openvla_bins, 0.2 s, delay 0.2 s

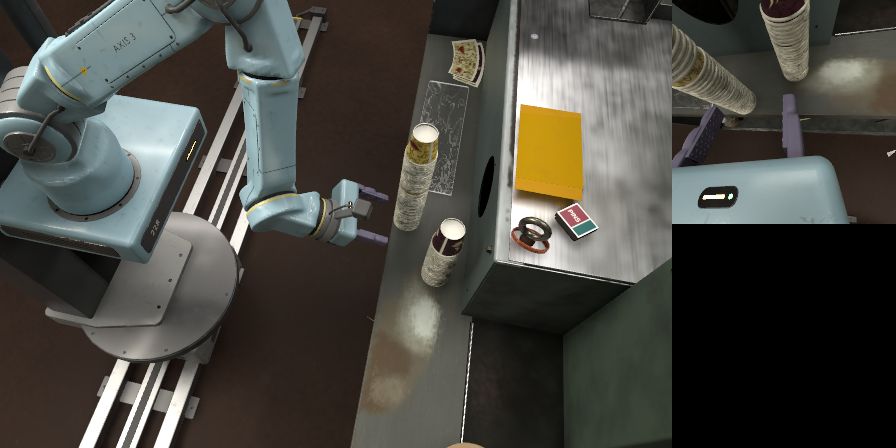R 73 22 798, 88 28 37, -6 87 -49, 72. Camera 813, -2 -49 -87

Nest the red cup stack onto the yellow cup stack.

136 143 132 128 129 130 254
